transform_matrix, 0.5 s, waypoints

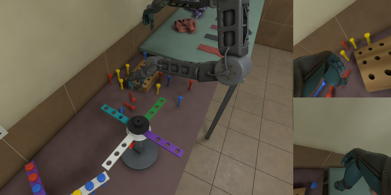R 282 -210 248, 0 0 -100, 57 -82 0, 60, tips 15 9 124, 21 84 125, 4 84 125, -12 85 122. L 329 177 76, 0 -2 -100, -99 17 0, 25, tips 15 -27 125, 23 -67 125, 7 -67 125, -10 -40 66. Base. Camera 240 915 797, 3 -67 -74, -100 -5 2
right matrix: 0.821 0.570 -0.001 0.282 0.570 -0.821 0.004 -0.210 0.001 -0.004 -1.000 0.248; gripper: 0.060; thumb: 0.015 0.009 0.124; index: 0.021 0.084 0.125; middle: 0.004 0.084 0.125; ring: -0.012 0.085 0.122
left matrix: -0.166 -0.986 -0.002 0.329 -0.986 0.166 -0.024 0.177 0.024 -0.002 -1.000 0.076; gripper: 0.025; thumb: 0.015 -0.027 0.125; index: 0.023 -0.067 0.125; middle: 0.007 -0.067 0.125; ring: -0.010 -0.040 0.066
base: 0.000 0.000 0.000

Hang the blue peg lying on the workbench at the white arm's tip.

right middle: 0.004 0.085 0.125; ring: -0.013 0.085 0.122
left matrix: 0.089 -0.996 0.030 0.334 -0.963 -0.094 -0.252 0.200 0.254 -0.007 -0.967 0.092; gripper: 0.035; thumb: 0.015 -0.022 0.125; index: 0.023 -0.073 0.125; middle: 0.007 -0.072 0.125
